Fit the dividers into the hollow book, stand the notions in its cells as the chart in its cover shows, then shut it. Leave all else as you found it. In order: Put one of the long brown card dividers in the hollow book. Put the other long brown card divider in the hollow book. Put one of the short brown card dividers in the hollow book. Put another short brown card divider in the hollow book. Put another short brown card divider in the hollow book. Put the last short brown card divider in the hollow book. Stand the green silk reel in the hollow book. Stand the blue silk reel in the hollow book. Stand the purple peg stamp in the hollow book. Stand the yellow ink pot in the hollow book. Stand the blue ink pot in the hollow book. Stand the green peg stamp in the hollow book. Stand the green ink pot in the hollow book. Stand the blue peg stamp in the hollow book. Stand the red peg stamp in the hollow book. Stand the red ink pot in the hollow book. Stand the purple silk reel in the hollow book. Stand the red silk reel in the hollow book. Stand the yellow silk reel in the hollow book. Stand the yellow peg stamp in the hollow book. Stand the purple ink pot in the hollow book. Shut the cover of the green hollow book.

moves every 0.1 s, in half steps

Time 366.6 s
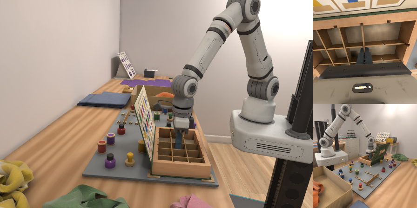C516 R528594428499600499503501600002e579466465

hold
hold
hold
hold
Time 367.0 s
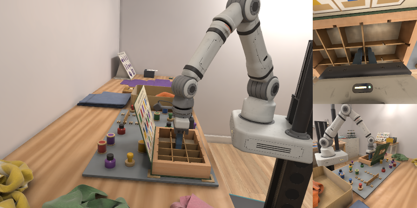C516 R528594428499600499503501600017e579466465

R498488500
R498466500
R500450500
R500448502500496500500
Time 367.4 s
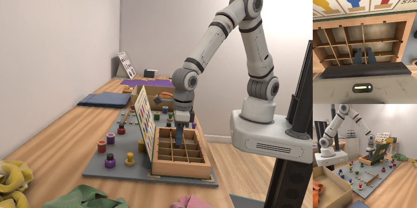C516 R528587428499600499502501600017e582464467

R497456512502488500500
R489468529500476500500
R483480551500468500500
R474488577500464500500
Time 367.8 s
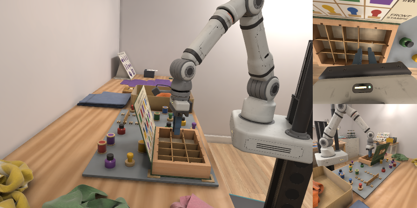C516 R525581436499600499484501599017e585460472

R465494592500464500500
R459496596500466502500
R457500596500464502500
R455500593500462500500
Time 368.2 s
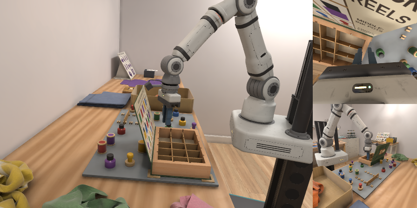C516 R516580457498600498458501591017e582459481

R451500587500462500500
R448500579502464502500
R446498573502464502500
R443500567500462500500
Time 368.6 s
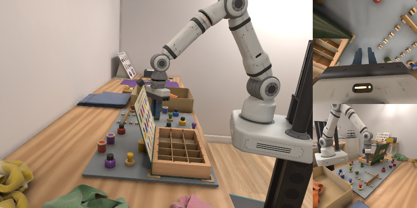C516 R504580473498600498435500576017e576461489

R441502561500462500500
R439504557502462500500
R439504553502462500500
R437504553502462500500
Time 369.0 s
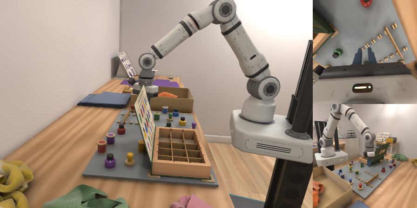C516 R491581486499600498416500555017e568467494

R435504552500464502500
R435506550500464502500
R439506549502462500500
R440506547502462500500
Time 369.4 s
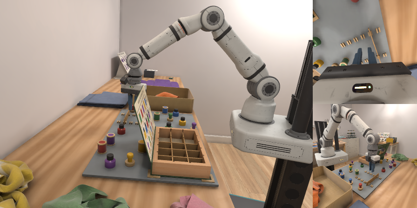C516 R477582496500600499404500529017e559475499

R450506539500464502500
R462510530500466502500
R477510519500472502500
R488508509500480500500
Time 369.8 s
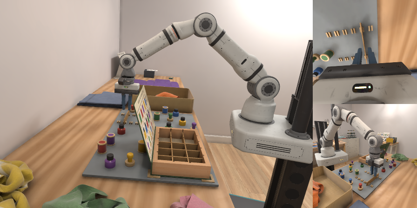C516 R470584502499600499400499507017e553481502

R496504502500488500500
hold
R500500500
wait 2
R504512498
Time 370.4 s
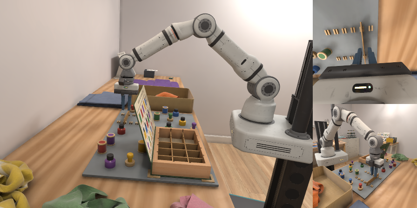C516 R470584502499600499400499503017e552482502

R508526498502500500500
R508538498
R502540498
R502536500
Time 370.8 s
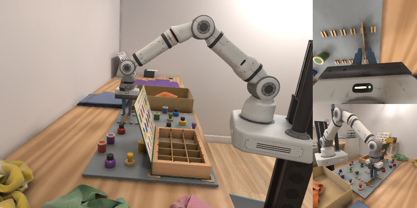C516 R471592502499600500400499503017e551484502

R500524500
R500510500
R500502500
hold
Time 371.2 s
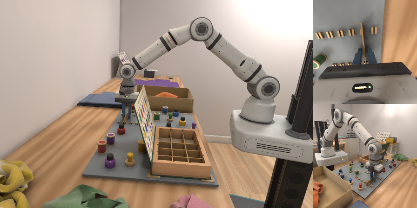C516 R471595502499600500400499503017e549486502

hold
R500500500500500500483
hold
hold
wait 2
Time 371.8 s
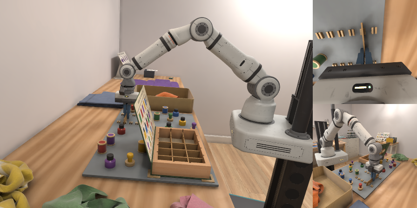C516 R471595502500600500400500503002e549486502

hold
R500496500
R500476500
R500456500
R500448500500502502500
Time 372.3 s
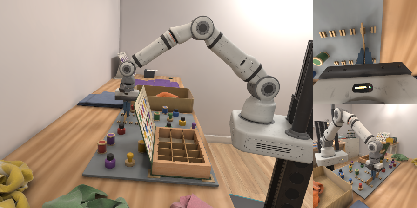C516 R471590502499600500400499503002e551484502

R502454500500506500500
R512464495500516500500
R523476489500528500500
R541482478500534500500
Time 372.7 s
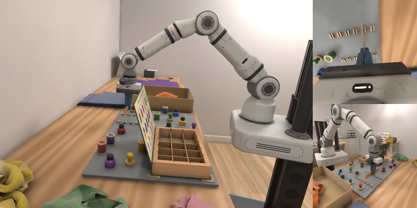C516 R473583501499600500401499515002e555479501

R555486471500536500500
R566486464500536500500
R574488460500538498500
R578490460498538498500
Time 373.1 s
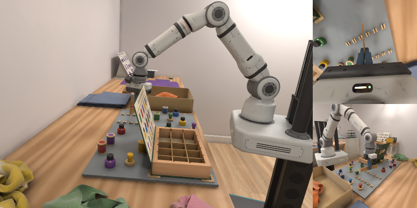C516 R486580494499600500409499541002e564469498

R578490458498536498500
R576490460500536500500
R574492458500538500500
R574492458500538498500
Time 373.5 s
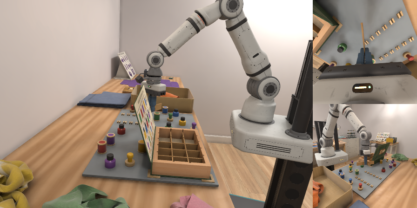C516 R503578485499600499424499565002e576461494

R574490458500536498500
R570492456500536500500
R568494452500538500500
R561496447500538498500
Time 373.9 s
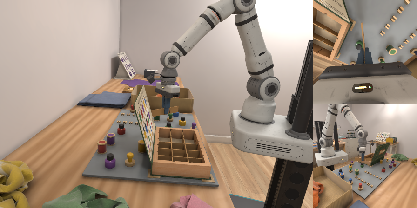C516 R518577475499600500445499583002e586455491

R555498441500538498500
R542502430498536500500
R532508418498536500500
R517512407500538500500
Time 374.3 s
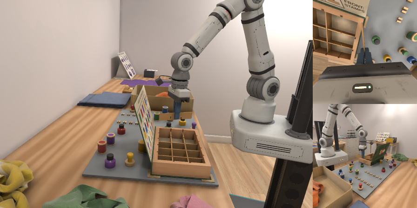C516 R528577460499600500469500595002e591454485

R507514404500538500500
R498518416498536500500
R495518434498532500500
R494514462498524500500
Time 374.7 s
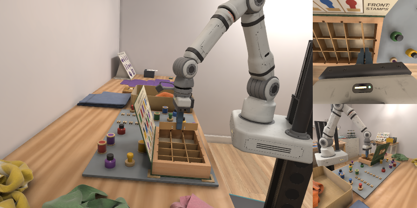C516 R529581442499600500495500600002e587457476

R497510484500516500500
R500504496500510500500
hold
hold
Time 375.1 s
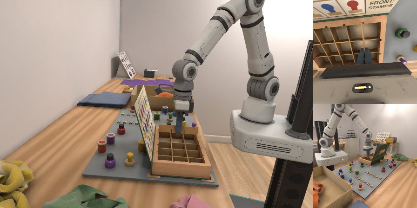C516 R528582440499600500504500600002e586458474

hold
R498504502
R498508502498498500500
R500510502
R500510500500500500500
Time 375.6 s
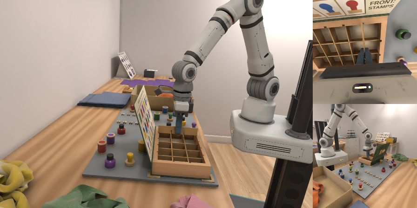C516 R528584440499600499503501600002e585459474

R500512500
R500514500
R500510500
hold
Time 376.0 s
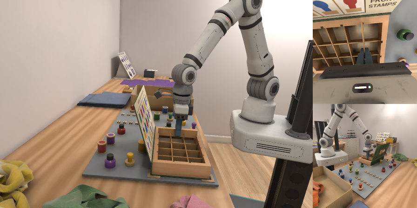C516 R528586440499600499503501600002e584460473

hold
R500508500
R500516500
R500522500
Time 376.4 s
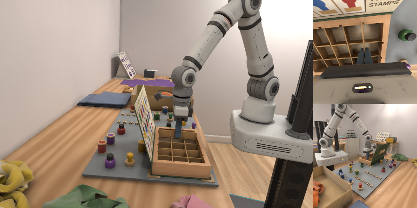C516 R528588440499600499503501600002e583461473

R500524500
R502524500
R502522500
R500516500
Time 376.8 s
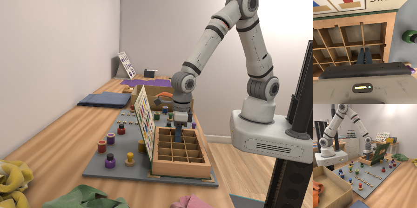C516 R528593440499600499503501600002e580463471

R500510500
R500506500
hold
hold
R500502500500500500515
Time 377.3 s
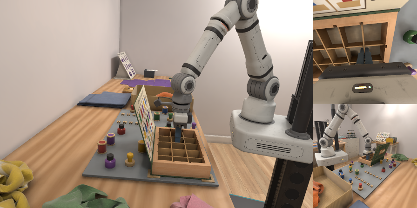C516 R528594440499600499503501600002e579464471

hold
hold
hold
hold
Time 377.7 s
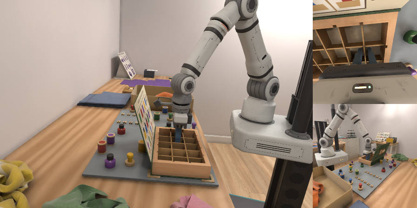C516 R528595440500600499503501600017e579464471

hold
R500488500
R500466500
R500450502
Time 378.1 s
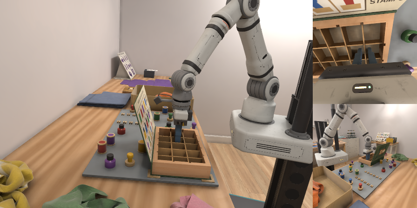C516 R528590440499600499503501600017e581462472

R498444504
R493452520
R485466549
R476480575
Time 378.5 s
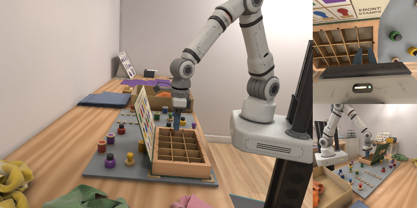C516 R526581447499600499503501600017e586458477

R471490592
R469494598
R469496600
R469496600
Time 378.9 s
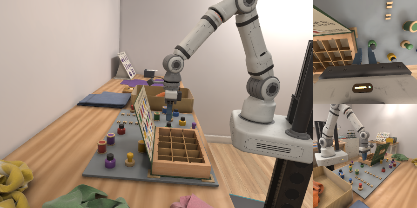C516 R519580468500600499503501600017e584457487

R467498602
R467498602
R467500600
R469500598
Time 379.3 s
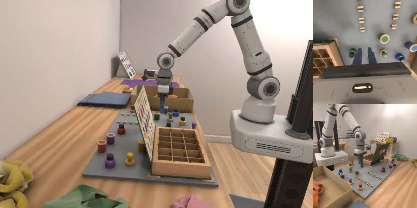C516 R512580490499600499503501600017e581457496

R471500594
R476504575
R483510551
R491510526
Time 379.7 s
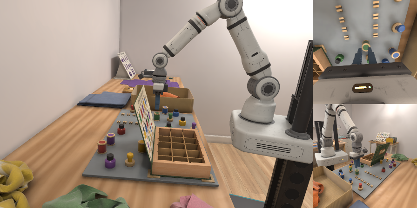C516 R507581505500600499503501600017e577460503

R497504510
hold
hold
R500500500500500500529
hold
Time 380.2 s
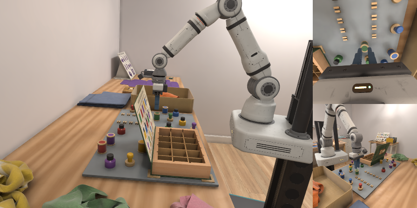C516 R507581505499600499503501600019e576460503

hold
hold
hold
hold
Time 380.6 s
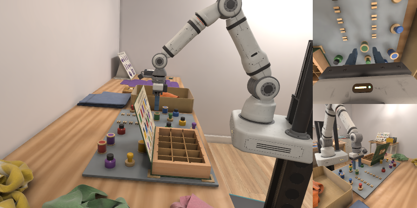C516 R507581505499600499503501600046e576460503

R502502500
R504508498
R506516498
R506524498
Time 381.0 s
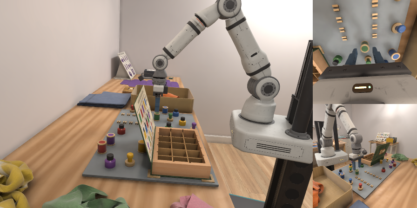C516 R508584505499600499503501600046e576461503

R504528500
R500524500
R500516500
hold
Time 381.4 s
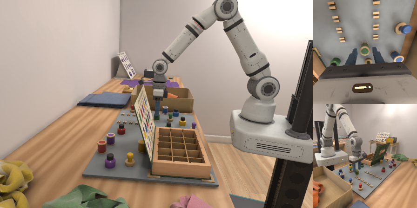C516 R508588505499600499503501600046e573462503

hold
hold
R500500500500500500460
R500500500500500500460
R500500500500500500460
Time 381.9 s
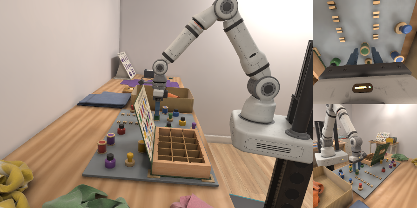C516 R508588505499600499503501600035e573463503

R500500500500500500465
hold
hold
R500488500
R500466500
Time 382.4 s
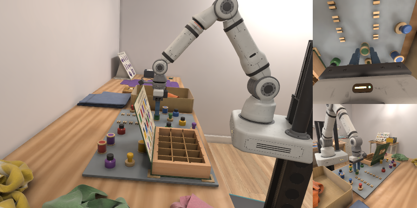C516 R508588505499600499503501600030e573462503

R502448498
R502444496
R503454476
R505466444
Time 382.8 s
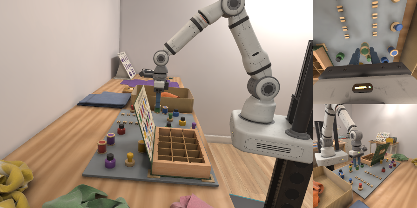C516 R508577503499600499503501600030e580458502

R509478413
R513486399
R514492393
R512494391
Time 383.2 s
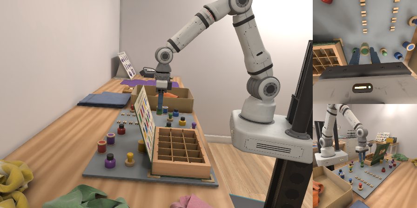C516 R511573482499600500503500600030e583456494

R510494391
R508494391
R508494391
R508496391
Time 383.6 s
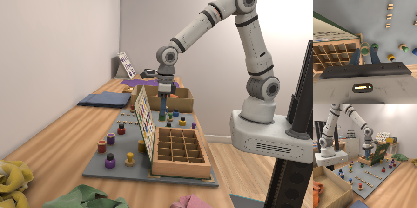C516 R513572459499600500503500600030e584457484

R504496392
R502496392
R502498392
R500498392
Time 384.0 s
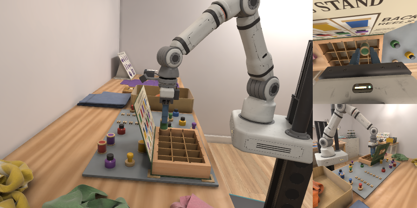C516 R514571435500600499503501600030e582461474

R500502392
R500504390
R500506394
R501508400500500502500
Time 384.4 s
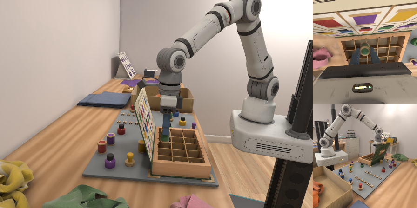C516 R515572412500600499503501600030e579468462

R502512418
R501516442
R500512468
hold
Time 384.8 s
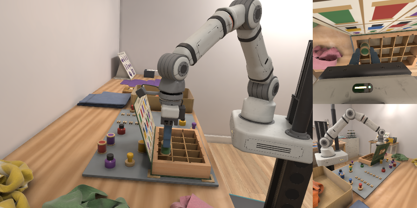C516 R515575399499600500503500600030e578474454

R500500498
R500500502
hold
hold
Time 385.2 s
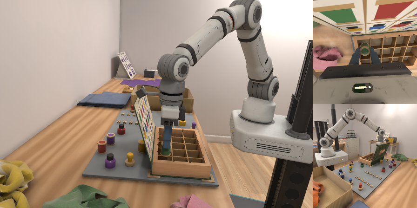C516 R515575398499600499503501600030e578474454

R500510500
R500522500
R500536504
R500542506
